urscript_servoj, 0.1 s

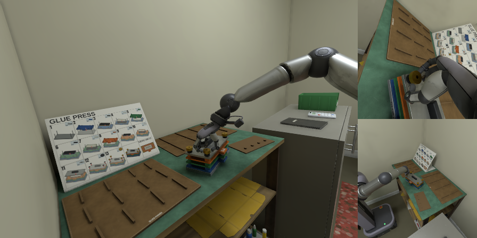R joints 130 22 43 92 -38 -29 -19, 541 17 91, 0 0 -100, 57 82 0, 18, tips 14 18 90, 14 61 91, 5 36 62, -9 34 55. Torso joints 629. Base. Camera 155 427 366, 77 -59 -24, -62 -78 -10
servoj([2.2621, 0.3904, 0.7472, 1.6120, -0.6699, -0.5049, -0.3319])
rq_move(199)
set_thumb([0.014, 0.018, 0.090])
set_index([0.014, 0.061, 0.091])
set_middle([0.005, 0.036, 0.062])
set_ring([-0.009, 0.034, 0.055])
set_torso([0.629])
set_base([0.000, 0.000, 0.0000])

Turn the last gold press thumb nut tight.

servoj([2.2267, 0.3979, 0.7646, 1.5549, -0.6624, -0.5375, -0.3722])
rq_move(200)
set_thumb([0.014, 0.018, 0.091])
set_middle([0.005, 0.037, 0.062])
set_ring([-0.009, 0.034, 0.056])
set_base([0.000, 0.000, 0.0002])
